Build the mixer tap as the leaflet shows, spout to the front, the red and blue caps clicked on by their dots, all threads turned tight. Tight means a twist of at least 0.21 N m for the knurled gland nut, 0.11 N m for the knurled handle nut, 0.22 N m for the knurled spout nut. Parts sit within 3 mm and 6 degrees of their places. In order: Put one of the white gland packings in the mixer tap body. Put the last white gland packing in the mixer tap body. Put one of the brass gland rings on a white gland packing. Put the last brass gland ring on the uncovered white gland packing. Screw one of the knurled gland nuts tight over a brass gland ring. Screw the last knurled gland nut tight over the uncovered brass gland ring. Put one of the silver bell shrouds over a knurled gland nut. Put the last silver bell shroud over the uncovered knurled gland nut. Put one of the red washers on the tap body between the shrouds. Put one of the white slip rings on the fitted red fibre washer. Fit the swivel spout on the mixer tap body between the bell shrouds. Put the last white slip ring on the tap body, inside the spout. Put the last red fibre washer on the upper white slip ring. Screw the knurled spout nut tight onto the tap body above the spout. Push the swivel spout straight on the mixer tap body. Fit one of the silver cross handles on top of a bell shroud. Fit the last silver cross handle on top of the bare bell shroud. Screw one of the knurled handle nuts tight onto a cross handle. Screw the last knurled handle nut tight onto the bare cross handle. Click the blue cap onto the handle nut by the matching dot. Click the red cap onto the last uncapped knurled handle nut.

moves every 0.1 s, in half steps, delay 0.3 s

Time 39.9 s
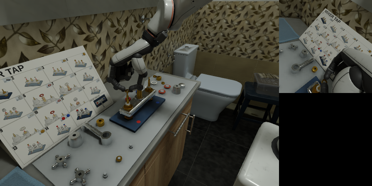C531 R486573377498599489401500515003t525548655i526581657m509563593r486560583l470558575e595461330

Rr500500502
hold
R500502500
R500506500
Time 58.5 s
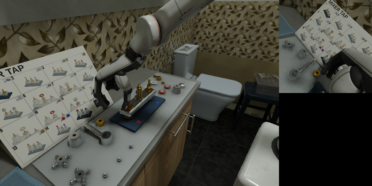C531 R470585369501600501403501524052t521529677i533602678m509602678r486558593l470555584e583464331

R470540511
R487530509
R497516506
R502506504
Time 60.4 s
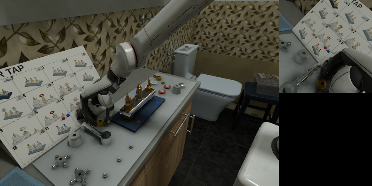C531 R458602371500600501403500524036t522538677i533595678m509594678r486558593l470555584e567473337

Rt499500500i500495500m500495500
R503498501t500498500i500495500m500495500
Rt500501500i500499500m500499500
Rt501515497i499496499m500496498r500500499l500500499
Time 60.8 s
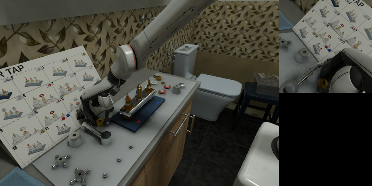C531 R458602371500600501403500524025t522542677i533589678m509588678r486558593l470555584e567473337

Rt502527492i499491496m500492495r500500496l501500496
Rt503533488i498486494m499487493
Rt503530489i498485494r500500496l501501496
R502490499t502526491i497485495m500487495r500500496l501501496
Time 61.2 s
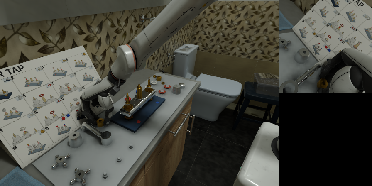C531 R458602371500600501403500524022t522543677i533587678m509586678r486558593l470555584e567473337

R504480500t502523493r500501496
R512468498t502524492r500501496l500501497
R522456495m499488495r500501496l500501497
R530442493t501522493i498487496m499490496r499501496l500501497
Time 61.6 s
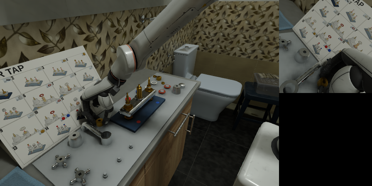C531 R458601371500600500403500524019t522546676i534588678m509586677r486557587l470556578e568473336

R537430492t501525492i497486496m500489495r499501496l500501497
R541426497t502528491i497484495m500487495r499501497
R542426503t502529489i497483494m500486494r500502498l500501498
R545430508499492498500l500501499
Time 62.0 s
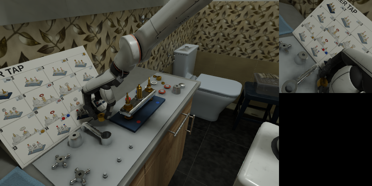C531 R463591370499600501403499524019t522546676i534587678m508585677r486559582l470558574e577467332

R549432513499482498500t502529490r500502499
R556440521499480498500
R559450523499480498500
R557466523497480499500
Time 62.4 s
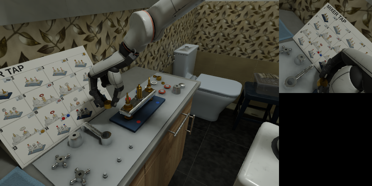C531 R470577370499600501402499522019t522546676i535587678m509585678r486560580l469559572e587463329

R545480517497480499500
R531494511499484498500
R517500507499488498500
R509502504
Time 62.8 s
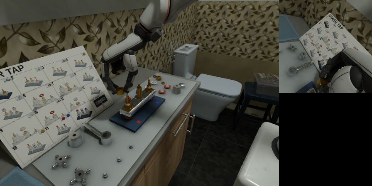C531 R483567375498600501400498505019t522546676i535587678m509585677r486561579l469559572e598460327

hold
hold
hold
hold
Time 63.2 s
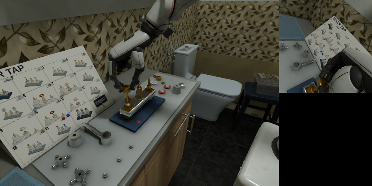C531 R486567377499600500400499498019t522546676i535587678m509585677r486561579l469559572e598460328

hold
R504500498
hold
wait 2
R502502504
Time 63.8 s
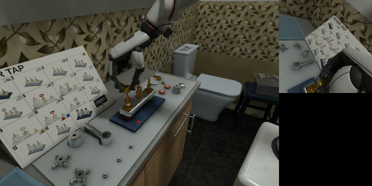C531 R487567376499600500400499498019t522546676i535587678m509585677r486561579l469559572e598460328

R503506505
R503514505
R504518503
R503522501
R502522499
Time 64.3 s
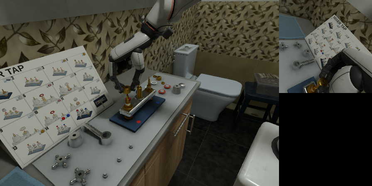C531 R487569377499600500400499498019t522546676i535587678m509585677r486561579l469559572e597461329

R502520499
R503518501
R503512501
R500504500
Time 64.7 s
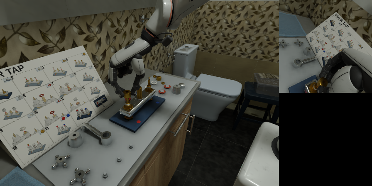C531 R487574377499600500400499498019t522546676i535587678m509585677r486561579l469559572e595461330

R502500499
R503500496
R505500497
hold
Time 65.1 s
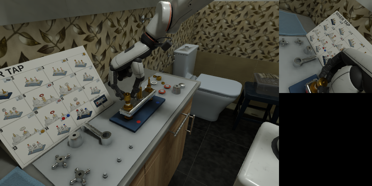C531 R486576377499600500400499498019t522546676i535587678m509585678r486561579l469559572e594461331

R504500503
R502502504
R501510502
R502516499
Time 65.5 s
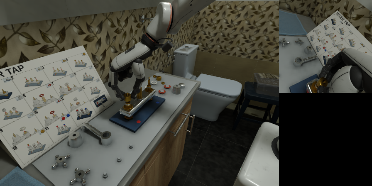C531 R487576377499600500400499498019t522546676i535587678m509585677r486561579l469559572e594461331

R502520499
R502518499
R502514499
R502510499
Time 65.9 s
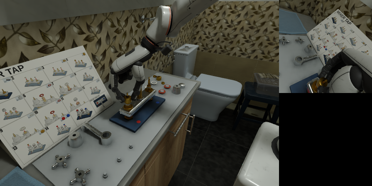C531 R487580377499600500400499498019t522545676i535587678m509585677r486561579l469559572e592462332

R502504499
Rt503530489i496483494m499488494
hold
hold
